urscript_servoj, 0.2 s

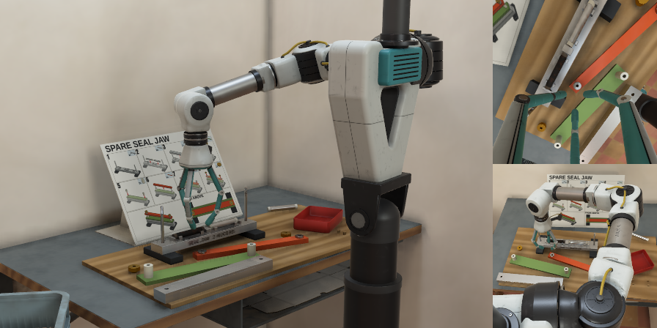R joints 87 24 -105 84 -92 74 70, 522 -18 112, -1 0 -100, -99 15 0, 39, tips 0 -26 199, 23 13 199, -22 13 199. Torso joints 466. Base. Camera -738 1331 674, 62 -76 -22, -77 -63 0
servoj([1.5143, 0.4177, -1.8290, 1.4722, -1.5992, 1.2885, 1.2142])
rq_move(198)
set_thumb([0.000, -0.026, 0.199])
set_index([0.023, 0.013, 0.199])
set_middle([-0.022, 0.013, 0.199])
set_torso([0.466])
set_base([0.000, 0.000, 0.0000])

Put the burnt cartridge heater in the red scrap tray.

servoj([1.5100, 0.4290, -1.8157, 1.3363, -1.5704, 1.2950, 1.0641])
rq_move(197)
set_thumb([0.000, -0.026, 0.200])
set_middle([-0.023, 0.013, 0.200])
set_base([0.000, 0.000, -0.0001])
